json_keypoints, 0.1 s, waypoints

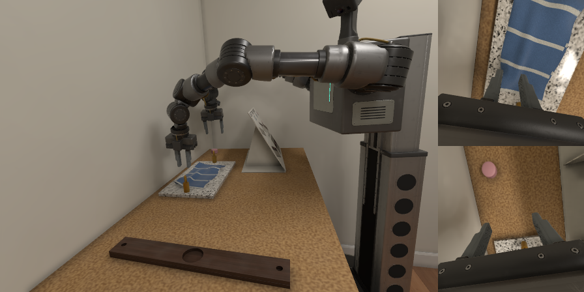R 596 -294 158, -2 -25 -97, -100 8 0, 74. L 678 71 91, 5 -19 -98, -98 16 -8, 30. Base. Camera 429 906 339, 12 -97 -21, -99 -11 -8
{"right": {"points": [599.0, -264.6, 274.6, 643.2, -298.1, 158.3, 549.6, -290.6, 158.5]}, "left": {"points": [671.6, 93.8, 208.5, 653.3, 75.1, 88.8, 702.1, 67.3, 92.8]}, "base": [0.0, 0.0, 0.000]}

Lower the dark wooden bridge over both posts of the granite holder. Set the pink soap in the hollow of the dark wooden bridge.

{"right": {"points": [597.9, -282.1, 269.0, 645.5, -314.6, 153.7, 551.6, -313.9, 153.0]}, "left": {"points": [668.5, 112.4, 228.7, 631.0, 94.4, 107.5, 720.1, 87.8, 114.1]}, "base": [-0.1, 0.0, 0.000]}
